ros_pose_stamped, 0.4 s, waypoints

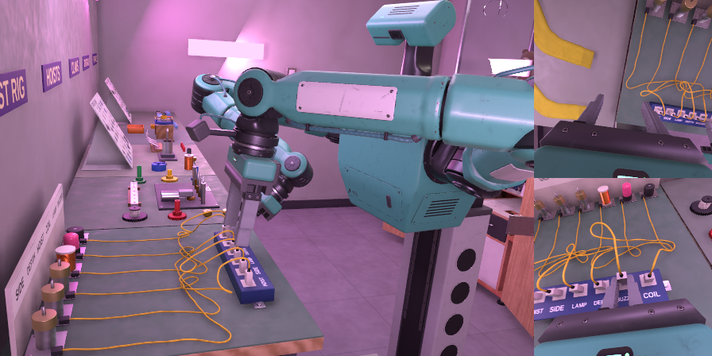R 462 -93 70, 72 -8 -69, -12 -99 0, 16. L 584 259 219, 15 -2 -99, -11 -99 1, 70. Base. Camera 811 878 480, -39 -88 -26, -92 39 6
right_pose: {position: {x: 0.4621, y: -0.0928, z: 0.0702}, orientation: {x: 0.918, y: -0.054, z: 0.393, w: 0.023}}
right_gripper: {position: 0.0157}
left_pose: {position: {x: 0.5845, y: 0.2591, z: 0.2190}, orientation: {x: 0.995, y: -0.055, z: 0.078, w: 0.007}}
left_gripper: {position: 0.0699}
base: {forward: 0.0000, left: 0.0000, turn_left: 0.000}

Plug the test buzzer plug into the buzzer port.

right_pose: {position: {x: 0.4619, y: -0.0934, z: 0.0686}, orientation: {x: 0.918, y: -0.053, z: 0.392, w: 0.023}}
right_gripper: {position: 0.0000}
left_pose: {position: {x: 0.5845, y: 0.2596, z: 0.2188}, orientation: {x: 0.995, y: -0.055, z: 0.078, w: 0.008}}
base: {forward: 0.0006, left: -0.0002, turn_left: 0.000}
